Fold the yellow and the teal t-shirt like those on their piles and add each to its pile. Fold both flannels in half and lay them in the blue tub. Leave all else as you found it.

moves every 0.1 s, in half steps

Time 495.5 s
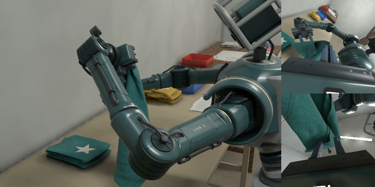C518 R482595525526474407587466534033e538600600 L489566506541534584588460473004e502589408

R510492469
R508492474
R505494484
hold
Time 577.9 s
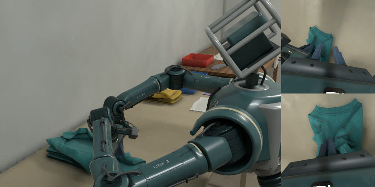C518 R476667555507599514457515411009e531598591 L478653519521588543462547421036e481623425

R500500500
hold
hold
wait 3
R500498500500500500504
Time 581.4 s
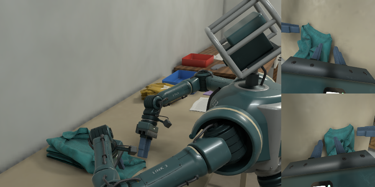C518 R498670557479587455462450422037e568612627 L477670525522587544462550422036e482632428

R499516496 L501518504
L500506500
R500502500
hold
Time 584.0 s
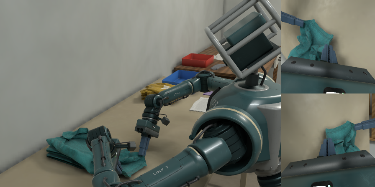C518 R497667557476583450447445435003e570612628 L477667526524583550483555418003e483632426

R498474501487520492500e510488505 L496474501499480485500
R497474503488518489500 L496476501499480484500
R495476504488518489500 L494476502500480483500
R493478504485520488500 L492476503500480481500
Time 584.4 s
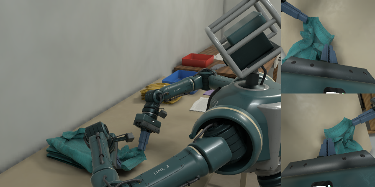C518 R496661557474580446435444449003e572610629 L476661526526580554501556417003e483631426

R493478504485520488500 L491478503500480481500
R491478505485520488500 L491478503500480481500
R489478506485522488500 L489478504500480481500e497488497
R487478506485522488500 L489476506500480481500e496488499
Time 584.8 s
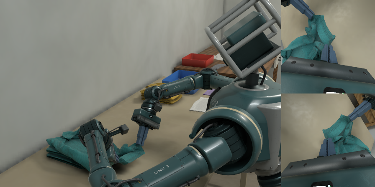C518 R494656558473576441423446466003e573610630 L474656527529576558521554419003e482629425

R487476506485520488500 L487478506500478481500
R487476506485520488500 L487478506498478482500
R487476506487520487500 L487476506498480482500
R486476507487520486500 L486476509497482480500
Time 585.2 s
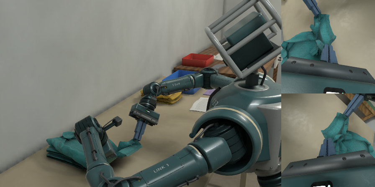C518 R492651560470572437415450484003e574609630 L471651529530572562541549423003e482628426

R484476508487520486500 L484476508497482480500
R482476508487518486500 L482476508496482482500
R480476509488518485500 L480476509496482482500
R479478512488518485500 L479476512495482480500
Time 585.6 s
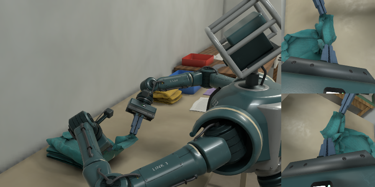C518 R488646562469569435409459501003e572608630 L468646530531569565558540429003e480627428

R479478512488516485500 L479476512497482480500
R479478512489516487500 L479478512496484482500
R478478510489516487500 L479480512497486484500
R477478512489514487500 L479478512497486486500
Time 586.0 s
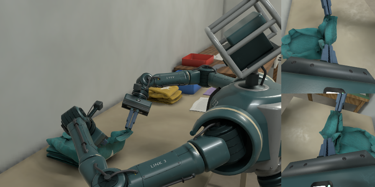C518 R483641564468567433406470515003e570607629 L463641533533567567571530436003e478625432

R479480512490514489500 L478480510497486486500
R480482509490512491500e490490497 L478482510497486486500
R482484508493512492500e488490496 L482484510498488488500
R487490506496508493500e490494497 L489492506499494492500
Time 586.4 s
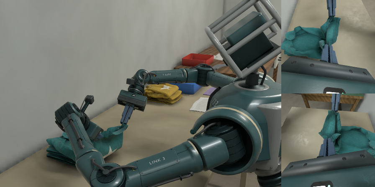C518 R479637566467564431406479526003e568605628 L458637535533565569579521443003e477624435

Re497500499 L496498501
hold
hold
hold
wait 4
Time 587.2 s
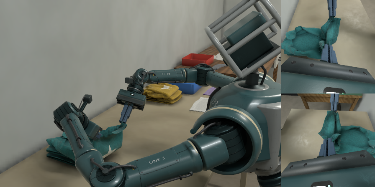C518 R478637567467564431406480527003e568605628 L458637535533564569580520443003e477624436

R501500502 L497500499497498499500
R499500504499502496500 L495498498497496497500
R500498506499504496500 L495496498499496496500
R500496506499504496500 L495496498499496496500
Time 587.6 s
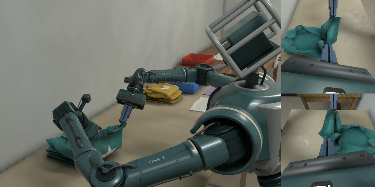C518 R478637567467564431406482529003e568605628 L457637535533564569581518445003e477623436

R500496506499504496500 L494496496497496497500
R498498507496504495500 L494498496497496497500
R498498507 L494498496
R500498506499504496500 L494498496499498496500
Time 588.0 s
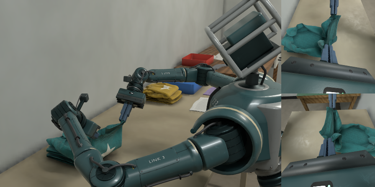C518 R478636569467564431406485531003e568605628 L456636534533565569583515446003e477623436

R500498506499504496500 L494496496498496494500
R501498508499504496500 L495496498496496495500
R501498508499504496500 L494496496497496497500
R500498506499504496500 L494498496
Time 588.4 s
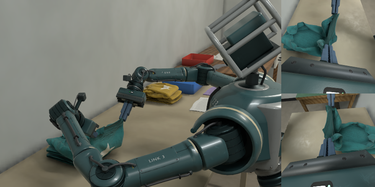C518 R478635570466564431407488534003e568605628 L455635533533565569585512449003e477622436

R499498504499502496500 L494498496499498498500
hold
R501500502
R500500500 L500500500
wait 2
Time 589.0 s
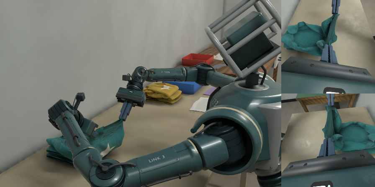C518 R478635570467564431407489535003e568605628 L454635533533564569585511449002e477622436

hold
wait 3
R489488506499504496500 L489488504496494495500
R477476512497510492500 L477476512495488491500
R470468517496514489500 L470468517494486489500
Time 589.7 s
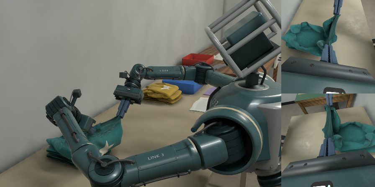C518 R475632572466564431408493539003e567603627 L451632535532565569588506453002e476620438

R468468517495516487500 L468470517496486489500
R466472518494516487500 L464472519495484487500
R462474519494516487500 L462474519494484487500
R462480519493516486500 L462480519493484486500
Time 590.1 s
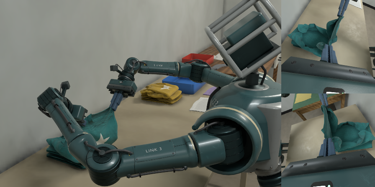C518 R467626576464564432413504550003e561600624 L444626539531564570593496463002e474616446

R460484520495518485500 L461484522493482486500
R457492521496522489500 L457492523494478489500
R455498524497524492500 L457500523496476493500
R453506524498526494500 L454506526496474495500
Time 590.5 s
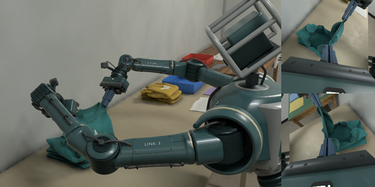C518 R458625581459565436423512562003e555598620 L435625544525565572597487479002e473613453

R452510527500526494500 L452510527496474495500
R450512528500528494500 L452512527496472495500
R452514527499528496500 L452514527497472497500
R456516526499528496500 L456516526497472497500e498486526
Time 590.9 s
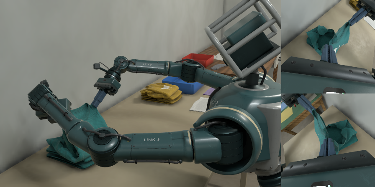C518 R448628586449566445437516576003e551598616 L425628550512566574599483499002e473611460

R459516523498526494500 L460516524497472497500
R462518519496526495500 L461518522499472496500
R465522521495528498500 L465522521500474494500
R467524520495528498500 L469526519502474493500
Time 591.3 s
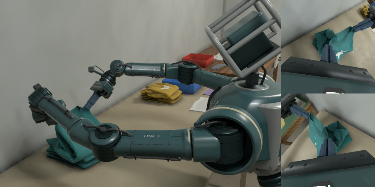C518 R440632591441566453454520587003e547599613 L417632554500566575596479519002e473610465

R469526519495526498500 L470526519502474493500
R472528516493526498500 L470528517502474495500
R474530515493526498500 L472530518502474495500
R475530515493524498500 L475530515502476493500
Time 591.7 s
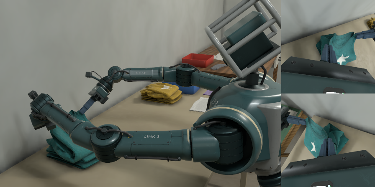C518 R434638594434565462472526592003e545601611 L411638558489565575590474536002e474612468

R477530514495524498500 L479530513502476493490
R479530513493522498500 L480530511504478492500
R482530510493520498500 L482530510504480492500
R482532510491520499500 L482532510504480492500
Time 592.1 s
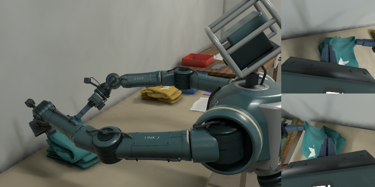C518 R429645597430564469487531594003e543604609 L406645560480564574581469549002e475615471

R484530510491520499500 L486530509504480494500
R488530508493518498500 L487530506504482494500
R489526506495516498500 L489526506502484495500
R493516504 L493516504
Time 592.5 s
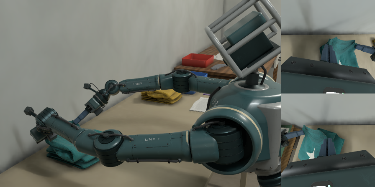C518 R427651598427564475499536593003e541606607 L404651562474563573573464558002e476618473

hold
hold
hold
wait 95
R500502500498502501500 L500502500501498497500
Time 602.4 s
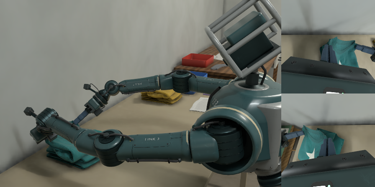C518 R427651599427564475499536593003e541607607 L404651562474564573573464558002e476618473

R498508505496504501500 L503508503501496497500
R492516509496508499500 L504516507502494495500
R492522509493510498500 L504522507504490492500
R496526508491510499500 L504526505503490490500
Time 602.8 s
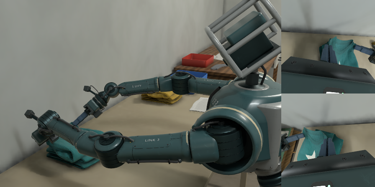C518 R426653600426563476503539592003e540609606 L404653563473563573569461560002e476620473

R500526506490510497500 L503526503503490490500
R501522504490508497500 L501522504504492492500
R501514502495506498500 L501512502502494495500
hold
